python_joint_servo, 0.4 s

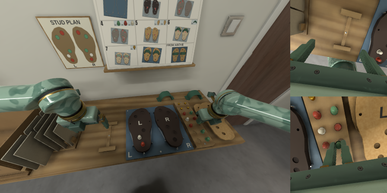R joints 73 67 -75 120 92 -91 -107, 470 -298 58, 26 3 -97, 14 -99 0, 13. L joints 109 59 -100 137 -128 101 56, 386 221 138, 14 1 -99, 15 -99 1, 110. Torso joints 275. Base. Head 0 43. Camera 176 0 508, 74 0 -68, 0 -100 0
right.servo_j([1.278, 1.161, -1.316, 2.102, 1.599, -1.585, -1.861])
right.gripper.move(0.013)
left.servo_j([1.906, 1.027, -1.750, 2.397, -2.236, 1.764, 0.976])
left.gripper.move(0.110)
torso.move(0.275)
base.move(0.000, 0.000, 0.000)
head.move(0.000, 0.743)

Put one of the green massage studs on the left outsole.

right.servo_j([1.356, 0.943, -1.369, 2.169, 1.642, -1.780, -1.525])
right.gripper.move(0.000)
head.move(-0.002, 0.743)
